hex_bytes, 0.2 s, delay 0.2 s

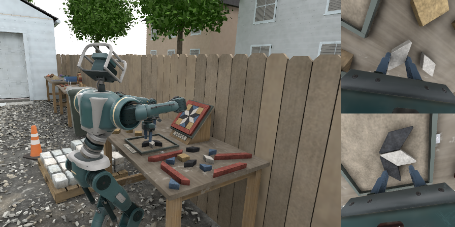R -142 553 1546, 0 100 0, 55 0 -84, 55. L -140 560 1895, 1 100 0, -79 1 62, 40. Base. Camera 623, 1 23 97, 100 -3 0

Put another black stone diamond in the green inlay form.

875A8F7F88108037407909156797AC7FD7F9891B0E800800800
